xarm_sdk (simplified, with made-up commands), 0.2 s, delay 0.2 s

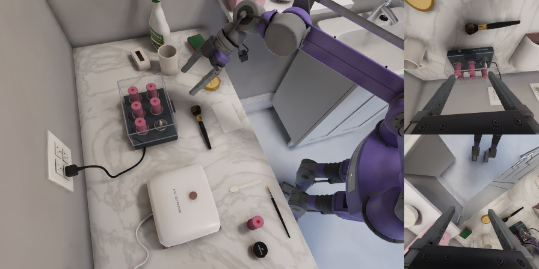R 477 -111 324, 0 0 -100, 0 100 0, 80. L 698 178 176, 45 45 -77, -71 71 0, 80. Camera 478 592 724, 16 -43 -89, -89 -46 6
right.set_servo_cartesian([477.0, -111.0, 323.6, 179.9, 0.1, -179.9])
right.set_gripper_position(850)
left.set_servo_cartesian([698.0, 178.0, 175.7, 179.7, 39.8, -135.2])
left.set_gripper_position(850)

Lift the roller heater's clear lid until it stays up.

right.set_servo_cartesian([476.9, -111.0, 323.6, 179.9, 0.1, -179.9])
left.set_servo_cartesian([703.8, 183.8, 154.4, 179.7, 39.8, -135.3])
left.set_gripper_position(710)
